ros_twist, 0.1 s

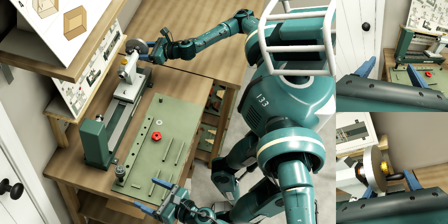R 516 -371 176, 90 -26 -34, -28 -96 1, 63. L 445 257 196, 83 -49 -26, -51 -86 -1, 86. Base. Camera 406 776 1324, -1 -59 -80, -100 -3 4

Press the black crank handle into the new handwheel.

right_twist: {linear: {x: 0.000, y: 0.000, z: 0.000}, angular: {x: 0.00, y: 0.00, z: 0.00}}
right_gripper: {position: 0.074}
left_twist: {linear: {x: 0.000, y: 0.000, z: 0.000}, angular: {x: 0.00, y: 0.00, z: 0.00}}
left_gripper: {position: 0.086}
cmd_vel: {linear: {x: 0.000, y: 0.000}, angular: {z: 0.00}}
